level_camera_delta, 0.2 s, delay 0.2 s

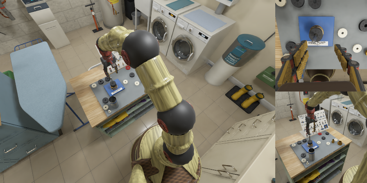R -199 706 568, -1 100 2, 79 0 61, 65. Camera 1732, 0 87 49, 100 0 0

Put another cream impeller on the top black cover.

R591539520499491499492
